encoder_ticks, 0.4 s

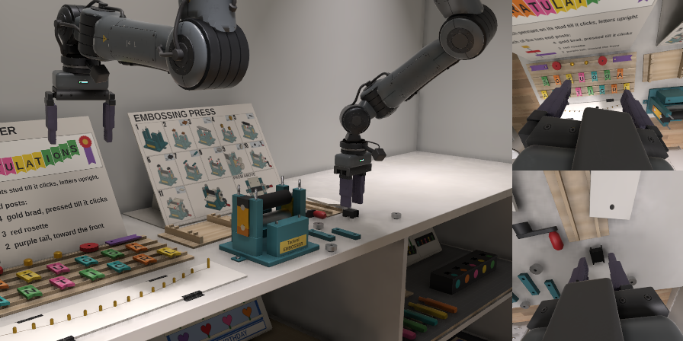R joints -23 26 3 83 -42 -51 43, 227 -400 43, 0 0 -100, 1 -100 0, 39. L joints -9 0 1 112 -2 -97 -15, 400 246 253, 10 0 -99, -29 -96 -3, 94. Torso joints 786. Base. Camera -635 790 413, 70 -69 -20, -70 -71 1
1783,2347,2085,2994,1566,1470,2533,39,1949,2043,2056,3320,2021,943,1875,94,786,0,0,2048

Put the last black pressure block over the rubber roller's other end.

1800,2346,2058,2949,1607,1493,2505,39,1949,2043,2056,3320,2021,943,1875,94,786,0,0,2048
